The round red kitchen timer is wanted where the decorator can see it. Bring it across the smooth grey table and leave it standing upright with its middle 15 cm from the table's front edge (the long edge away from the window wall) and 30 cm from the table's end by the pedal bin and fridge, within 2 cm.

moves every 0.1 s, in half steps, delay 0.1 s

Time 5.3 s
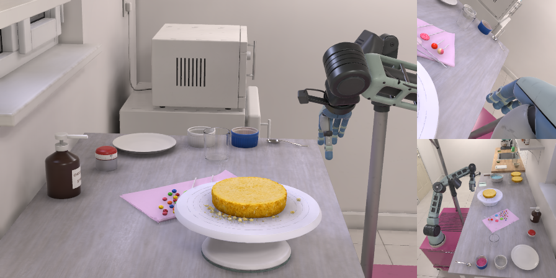C517 R564611587500600500506500600081t513490603i518589604m503590605r489590602l476588586e656599599

hold
R502492512498496504500
R505480530498492510500
R507462551497486516500
R508446564498482521500
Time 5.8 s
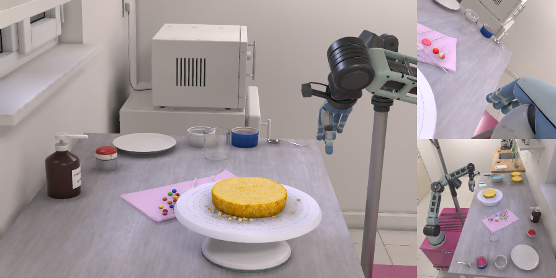C517 R564607594493600499500501600081t513490603i518589604m503590605r489590602l476588586e662594603

R512432570497480523500e565444568
R512422570494478524500e562442580
R513414568494478524500e555448586
R513410562495480522500e545456584
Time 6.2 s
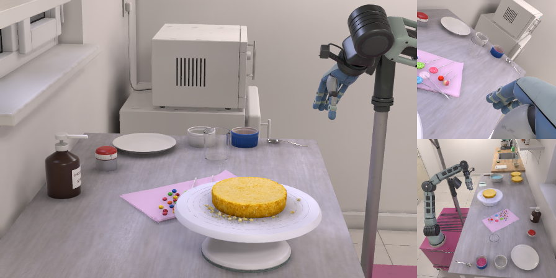C517 R566590609477597492483504598081t513490603i518589604m503590605r489590602l476588586e675582620

R511408557493480521500e534462584
R507406555492478518500e523468584
R502406557490478518500e512472585
R498410562489478517500e505474587
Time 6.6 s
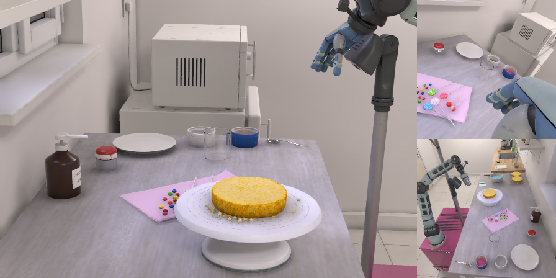C517 R567569621466592481466507594081t513490603i518589604m503590605r489590602l476588586e680575638

R488418571487476516500
R473434580486474513500
R457458586486476512500
R448482589487480510500
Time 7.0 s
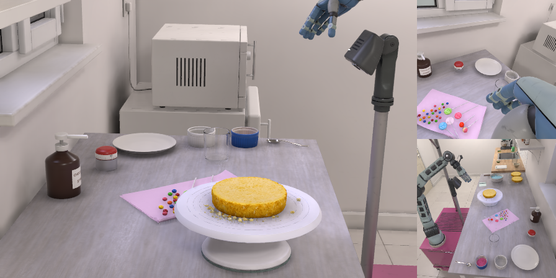C517 R561555638462585465449512585081t513490603i518589604m503590605r489590602l476588586e678571657

R439504587487482510500
R434522585490486509500
R432534580492488508500
R431542575493492506500
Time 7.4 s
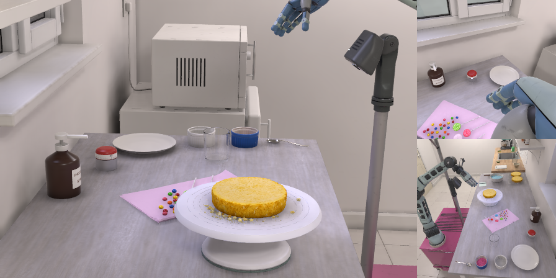C517 R546559656462580454438515577081t513490603i518589604m503590605r489590602l476588586e672570667

R432548569494494504500
R434552565496496505500
R429556566498498506500
R431556560498500506500
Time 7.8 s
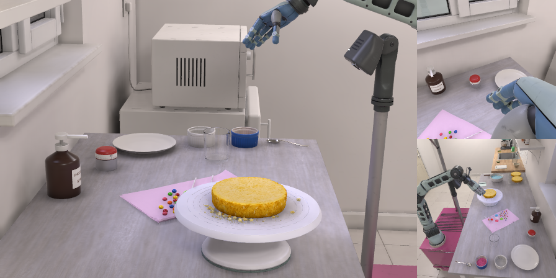C517 R531570671461577450435516575081t513490603i518589604m503590605r489590602l476588586e664571680

R430560557498500506500
R431560556498502506500
R431560551498504504500
R429562550500504504500
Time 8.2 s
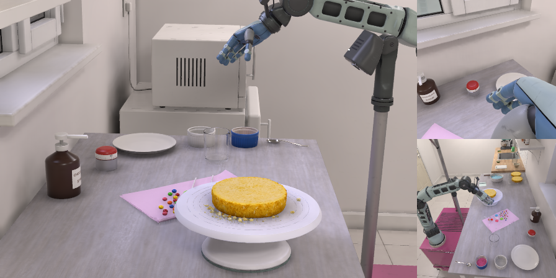C517 R515583683458575449436515575081t513490603i518589604m503590605r489590602l476588586e653575692

R428564548500504504500
R428566548500506504500
R427566545502508505500
R428564543501508507500
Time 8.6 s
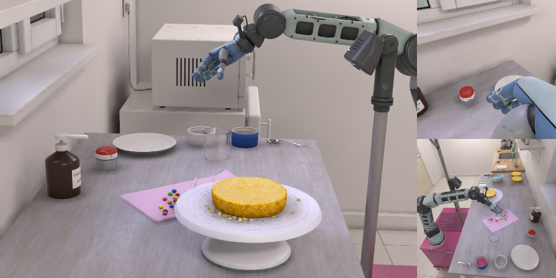C517 R498598694454574451438513578081t513490603i518589604m503590605r489590602l476588586e641581701

R427566541501508507500
R425566540502510505500
R426564536502510505500e433540520
R427566534502510505500e434542518
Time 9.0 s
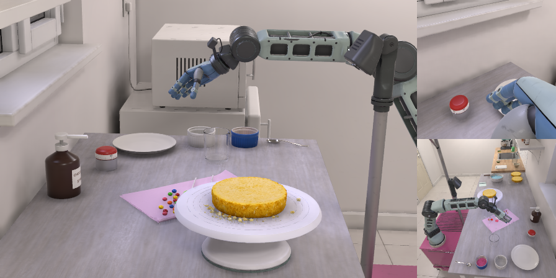C517 R481612703447572455443510582081t513490603i518589604m503590605r489590602l476588586e626589705

R424568535502512505500
R422566530503512508500
R425566529503512508500
R423566528503512508500
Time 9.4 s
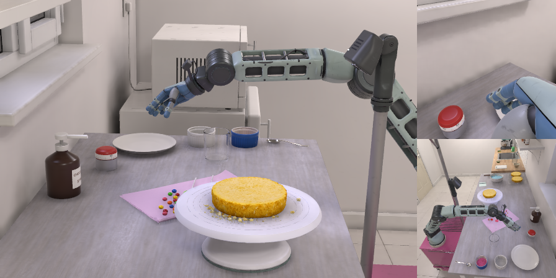C517 R464628710441570461450506586081t513490603i518589604m503590605r489590602l476588586e610600706

R426560525502510510500
R433556520502510510500
R445546516502506510500
R456534512500502511500
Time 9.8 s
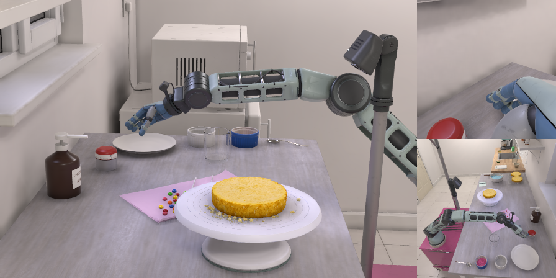C517 R447641715433566466455501589081t513490603i518589604m503590605r489590602l476588586e597612704

R475520509
R490506502
R500498500501500503500
hold
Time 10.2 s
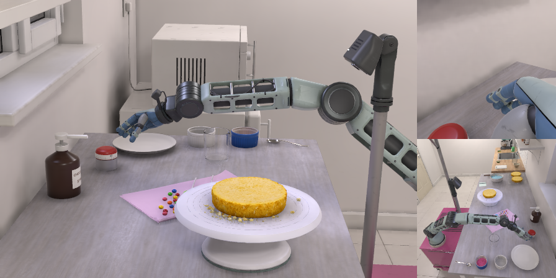C517 R444643716431564465455500589081t513490603i518589604m503590605r489590602l476588586e594615704

hold
R502496496
hold
hold
R503494497
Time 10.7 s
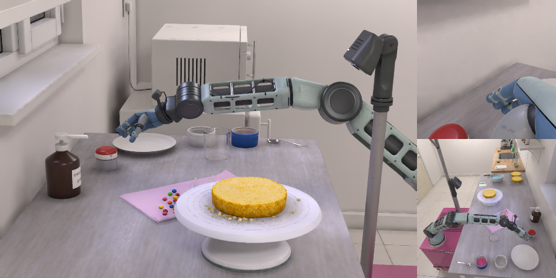C517 R444643716431564465455500589081t513490603i518589604m503590605r489590602l476588586e594615704

R504494495
hold
hold
R501496498
